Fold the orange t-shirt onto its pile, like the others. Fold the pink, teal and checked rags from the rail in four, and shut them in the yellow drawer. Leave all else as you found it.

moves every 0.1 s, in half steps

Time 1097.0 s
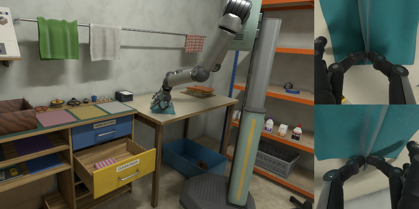C517 R521623691478595524406487467000t500488643i523578645m500505643r477580644e618539665 L520621632491594533598514489000t500511644i523423645m500493644r477412641e566539538

R508490500499500504500r500498501 L508488500501500504500m500506498
R506490500 L506490498501500504500
R504494499499500503500 Lt500495498
R501496497 L501498497
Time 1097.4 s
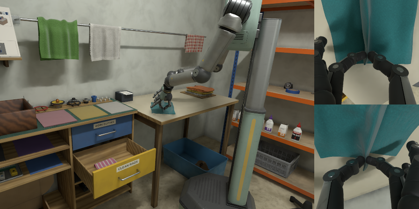C517 R522621692476594523407484467000t500488643i523578645m500505643r477578645e621540665 L521619632488593534598516489000t500511644i523422645m500493645r477412641e566539536

hold
hold
hold
R504492499 L506492498
R508486498 L510488497501500502500
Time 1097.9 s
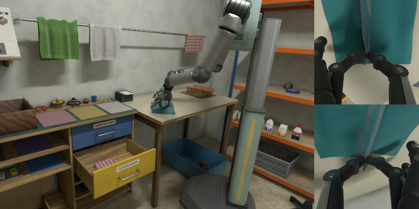C517 R522621692475594523407483468000t500488643i523578645m500505643r477578645e621540664 L521619632489593534598516489000t500511644i523422645m500493645r477412641e567540536

R510482497501500502500 L511484496499500504500
R511480496499500503500 L513480496
R513480496499500503500 L513478496501500504500
R511478496499500503500 L511478496
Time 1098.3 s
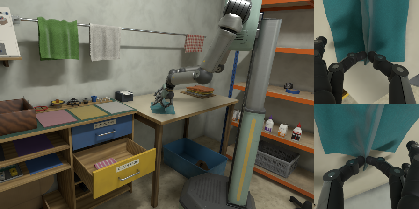C517 R524617691474594522407482468000t500488643i523578645m500505643r477578645e625540664 L523616632487593534598518489000t500511644i523422645m500493645r477412641e569541533

R513478496 L511478496501500502500
R513478496501500502500 L512478498501500502500
R513480496501500502500 L514480498501500502500
R516478497499500503500 L516478497501500502500
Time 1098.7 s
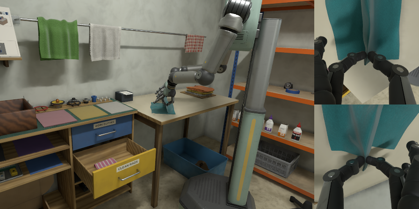C517 R527612691473594522407480468000t500488643i523578645m500505643r477578645e629541663 L526611632485593534597520489000t500511644i523422645m500493645r477412641e570542531

R516476497 L515478495
R516478497501500502500 L513478496501502502500
R510478497 L509478495
R506478498 L507480496501500502500
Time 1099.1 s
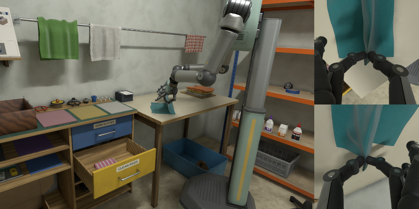C517 R529608690471593521408479468000t500488643i523578645m500505643r477578645e633541661 L529606631484592535597521488000t500511644i523422645m500493645r477412641e572542529

R501476497499500503500 L503478497
R499478496 L501478496499500503500
R494478495 L499480496
R492480494501500502500 L499482496501500502500
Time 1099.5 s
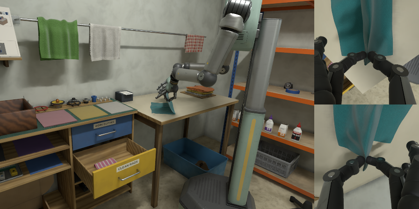C517 R529603690470593521408477468000t500488643i523578645m500505643r477578645e632542659 L529602631482592534597523488000t500511644i523422645m500493645r477412641e573543528

R492484496 L497484497
R494488495 L496488495501500502500
hold
hold
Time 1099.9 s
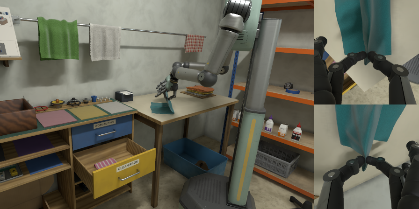C517 R527601690469593521408477468000t500488643i523578645m500505643r477578645e631542659 L528600630481592535596524488000t500511644i523422645m500493645r477412641e573543528

R501498497
hold
hold
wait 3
R499498496499500503500 L495498497
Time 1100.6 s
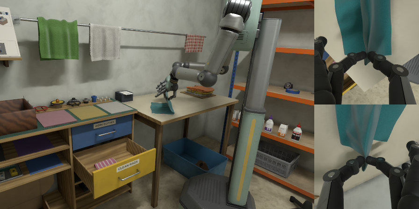C517 R527601690469593521408477468000t500488643i523578645m500505643r477578645e631542659 L528600630481592534596524488000t500511644i523422645m500493645r477412641e573543528

R494498495 L491498497501500502500
R492502494499500504500 L486500496501500504500e481494493
R488504495499500504500 L484504495501498504500
R489508497499500504500 L482508495501498504500
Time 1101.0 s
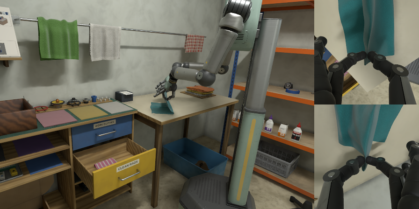C517 R526602689467592520409474468000t500488643i523578645m500505643r477578645e631542659 L525600630480592535596526489000t500511644i523422645m500493645r477412641e570542527

R487510498499500504500 L486512496501500504500
R489514497499500504500 L489516497501502504500
R487514498499500504500 L489518497501500504500
R487516498499500503500 L489518497501500504500
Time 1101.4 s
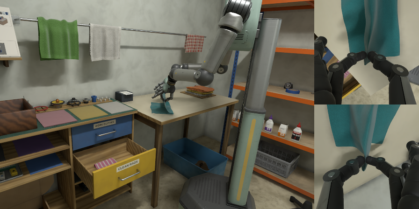C517 R522605689464591519410471468000t500488643i523578645m500505643r477578645e630542660 L522604630477591535595528489000t500511644i523422645m500493645r477412641e568541526

R487516498499500503500 L489516497501500504500
R487516498499500503500 L488516495501500504500
R489514497499500503500 L488516495
R488514495499500504500 L489514497501500502500
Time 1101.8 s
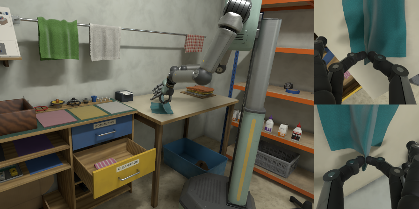C517 R519609689463591518410470469000t500488643i523578645m500505643r477578645e627541661 L519607630475590536595530489000t500511644i523422645m500493645r477412641e566540526

R489516497 L489514497501500502500
R489516497 L491516497501500504500
R489516497499500503500 L491518497
R489516497 L491518497
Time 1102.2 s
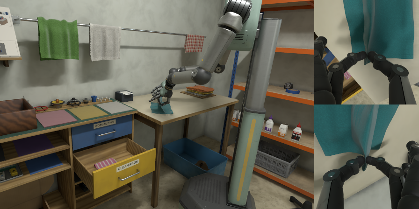C517 R517613689462591518410468469000t500488643i523578645m500505643r477578645e625541662 L517611630473589536594532489000t500511644i523422645m500493645r477412641e564540526

R491514497 L491516499
R491516497 L491516499
R491518497 L489516497
R489516497 L491518497
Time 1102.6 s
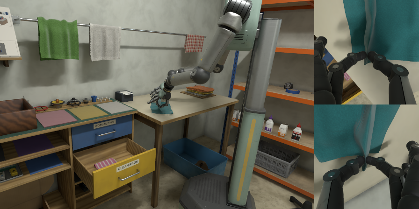C517 R514617689461590518411467469000t500488643i523578645m500505643r477578645e622540662 L514616630473589536594532489000t500511644i523422645m500493645r477412641e563539528

R491516497 L493516498
R492516496 L495518497
R492516496501500497500 L495518497499500498500
R493516498503500495500 L495516497499500496500
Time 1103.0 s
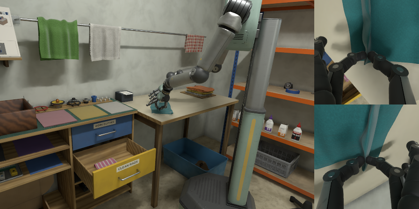C517 R512621689462591518410468469000t500488643i523578645m500505643r477578645e618540662 L512620629474590536594532489000t500511644i523422645m500493645r477412641e562539530

R495514497503500495500 L493514498500500494500
R495510497501500496500 L495512497
R499508496501500496500 L499508498499500496500
hold
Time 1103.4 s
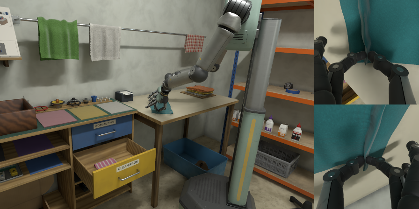C517 R511624689465592519409472469000t500488643i523578645m500505643r477578645e614539662 L511623630477591535595528489000t500511644i523422645m500493645r477412641e562538533

R501498497
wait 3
Lm500505498
R501498497t500511496m500487494 L499498498t500496498
R501498496t500509497m500490496 Lt500497499i500496498m500503499r500497498
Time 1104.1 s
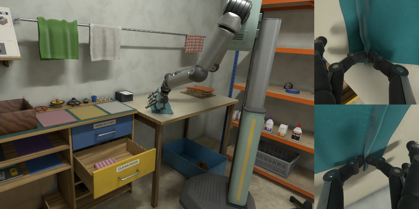C517 R511624688465592519409472469000t500488643i523578645m500505643r477578645e614539662 L511623629478591535595528489000t500511644i523422645m500493645r477412641e562538533

Rt500508497m500491496 L500498500t500499500i500487493m500500501r500492494
Rt500506497i500503498m500493497r500503498 Lt500505501i500478486m500494502
R499498498t500501499i500514492m500501500r500514492 L499498498t500506501i500481487m500493502r500488491
Rt500497501i500518490m500507503r500520488 L499498498i500487490r500489491
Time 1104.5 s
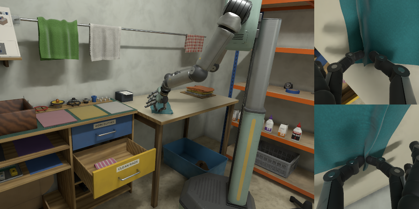C517 R510625688465592519409472469001t500488644i523586641m500506644r477586641e614539662 L511623630478591535595528489009t500514645i523402633m500488646r477404635e562538534

Rt500496501i500518489m500509503r500517489 Lt500503500i500494495
Ri500513490m500508503r500512491 Lr500496496
Rt500498501i500506495m500503501r500507494
R501498497t500496501i500504496m500504500 Lt500502500m500497500
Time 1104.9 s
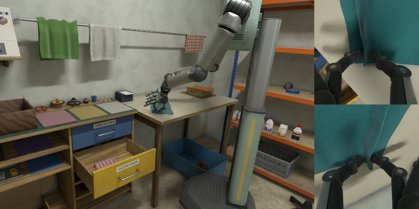C517 R510625688465592519409472469012t500485644i523599632m500514647r477600631e613539662 L511623630478591535595528489013t500516645i523398629m500486647r477398630e561538534

R501496496t500499501i500504496m500501500 L499498498t500501500m500499500r500499499
R499496496t500496500i500503497m500504500 Lt500504500m500496500
R499498496t500499500i500504496m500501500 L499498498t500501500i500499500m500499500
R499498496t500496500m500504500 L497498499t500504500m500497500
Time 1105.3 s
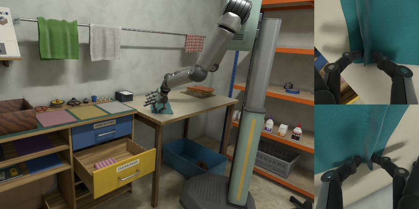C517 R510625688465592519409472469017t500482645i523600632m500517647r477602629e613539662 L510623630478591535595528489018t500519645i523397629m500483647r477397629e561538534

R499496496t500499500m500501500 L497496499t500501500m500499500
R497494497t500496500m500503500 L497494499t500504500m500496500
R497492497t500499500m500500499 L497494499t500501500m500499500
R497492497t500496500m500503500 L497494499t500503500m500497500e490496501
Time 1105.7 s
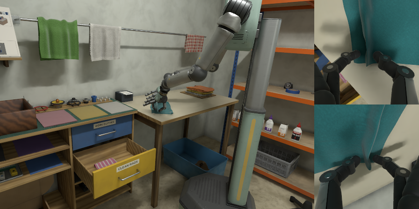C517 R509624687465592519409472469022t500479645i523600632m500519646r477602629e613539661 L509622630478591535595528489023t500521645i523397629m500480647r477397629e561537534

R499492498t500494500m500506500 L499492498t500506500m500495500
R499490498 L499490498t500505500
R502486499 L499486498t500504500
R504482499 L501484497
